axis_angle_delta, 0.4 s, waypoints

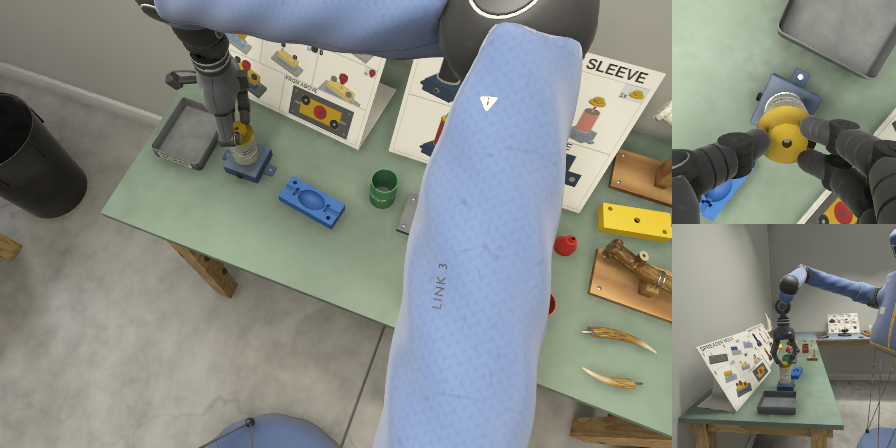R 762 149 143, 0 1 -100, 98 22 0, 23, tips 0 -23 175, 15 22 177, -15 23 177. Base. Camera 285 -169 901, 38 10 -92, 21 -98 -2

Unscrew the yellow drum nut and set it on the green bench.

position: 0.1 0.0 0.0; rotation: -0.01 0.00 1.00 10.6; gripper: 0.8; thumb: 0.0 2.1 -0.8; index: 0.0 -1.5 -0.5; middle: 0.0 -1.7 -0.5
base: 0.0 0.0 0.0
